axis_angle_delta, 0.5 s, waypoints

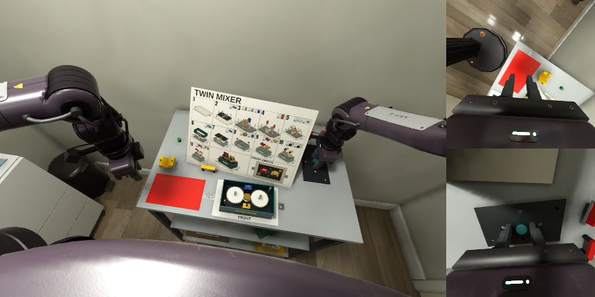R 576 -295 17, 1 0 -100, 100 0 1, 38. L 339 297 191, 0 0 -100, 89 46 0, 24. Base. Head 9 56. Camera 127 12 688, 56 9 -83, 16 -99 0

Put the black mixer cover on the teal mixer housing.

right position: 0.0 0.1 0.0; gripper: 0.0
base: 0.0 0.0 0.0
head: -0.1 0.0
